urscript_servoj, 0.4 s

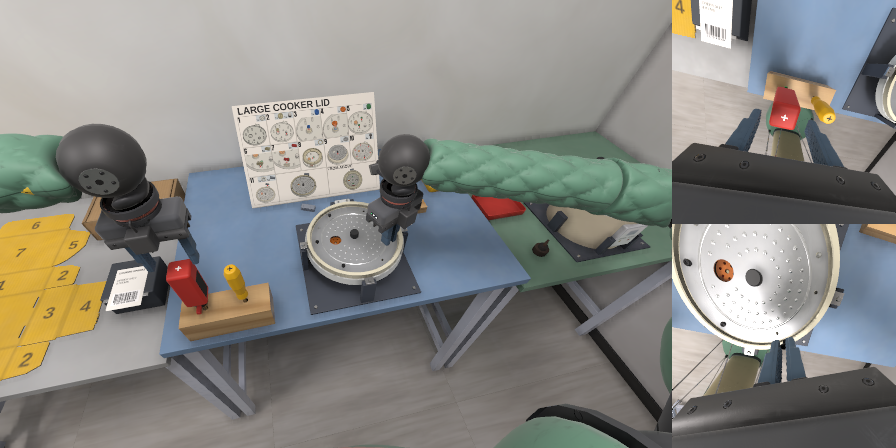R joints 63 56 -75 133 74 -95 46, 549 -203 159, 0 -1 -100, 46 -89 1, 8. L joints 94 61 -97 142 -92 86 -96, 492 214 251, 0 0 -100, 6 -100 0, 62. Torso joints 781. Base. Head -10 48. Camera 139 -13 688, 66 -11 -74, -17 -99 0
servoj([1.1078, 0.9821, -1.3048, 2.3214, 1.2924, -1.6536, 0.8106]) # right
rq_move(237) # right
servoj([1.6359, 1.0699, -1.6895, 2.4725, -1.6092, 1.5039, -1.6833]) # left
rq_move(111) # left
set_torso([0.781])
set_base([0.000, 0.000, 0.0000])
set_head([-0.1693, 0.8311])

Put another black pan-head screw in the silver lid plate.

servoj([1.0669, 0.9774, -1.3285, 2.3340, 1.2374, -1.6225, 0.8104]) # right
rq_move(255) # right
